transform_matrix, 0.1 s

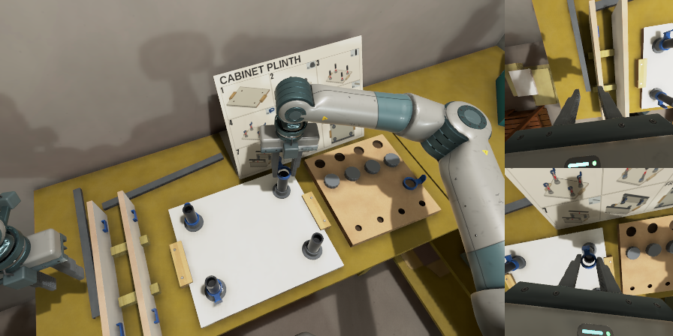R 619 -118 127, 0 0 -100, -32 -95 0, 37. L 532 423 168, 0 0 -100, 0 -100 0, 44. Base. Camera 245 114 817, 50 -19 -84, -37 -93 -1
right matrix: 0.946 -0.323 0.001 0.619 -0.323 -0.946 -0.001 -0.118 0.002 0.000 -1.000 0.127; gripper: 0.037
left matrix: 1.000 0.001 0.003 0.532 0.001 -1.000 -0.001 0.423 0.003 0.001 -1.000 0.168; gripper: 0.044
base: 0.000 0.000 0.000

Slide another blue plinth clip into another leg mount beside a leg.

right matrix: 0.946 -0.323 0.001 0.618 -0.323 -0.946 -0.001 -0.120 0.002 0.000 -1.000 0.127; gripper: 0.027
left matrix: 1.000 0.001 0.003 0.532 0.001 -1.000 0.000 0.423 0.003 0.000 -1.000 0.168
